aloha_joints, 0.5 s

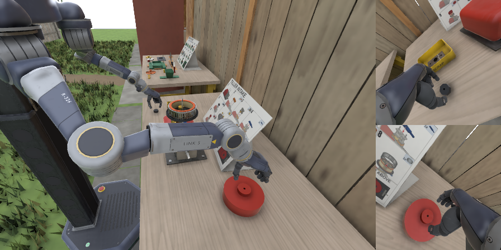R joints 44 63 -77 49 58 -45 6, 670 -351 133, -1 0 -100, 100 1 -1, 67, tips 15 6 124, 21 88 125, 4 88 125, -13 89 121, -28 90 109. L joints 104 64 -127 97 39 -25 24, 377 390 49, 0 0 -100, -100 -1 0, 30, tips 15 -16 125, 15 -78 125, 7 -44 74, -10 -40 66, -21 -39 60. Torso joints 633. Base. Camera 380 -688 606, 18 81 -56, 98 -20 1
[1.808, 1.109, -2.212, 1.686, 0.675, -0.444, 0.421, 0.32, 0.015, -0.016, 0.125, 0.015, -0.078, 0.125, 0.007, -0.044, 0.074, -0.010, -0.040, 0.066, -0.021, -0.039, 0.060, 0.761, 1.105, -1.341, 0.859, 1.014, -0.792, 0.101, 0.70, 0.015, 0.006, 0.124, 0.021, 0.088, 0.125, 0.004, 0.088, 0.125, -0.013, 0.089, 0.121, -0.028, 0.090, 0.109, 0.633, 0.000, 0.000, 0.000]

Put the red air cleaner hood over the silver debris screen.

[1.808, 1.110, -2.212, 1.687, 0.676, -0.445, 0.421, 0.31, 0.015, -0.016, 0.125, 0.015, -0.078, 0.126, 0.007, -0.044, 0.074, -0.010, -0.040, 0.066, -0.021, -0.039, 0.059, 0.710, 1.051, -1.326, 0.728, 1.035, -0.692, 0.017, 0.70, 0.015, 0.006, 0.124, 0.021, 0.089, 0.125, 0.004, 0.088, 0.125, -0.013, 0.089, 0.121, -0.028, 0.091, 0.109, 0.632, 0.000, 0.000, 0.000]
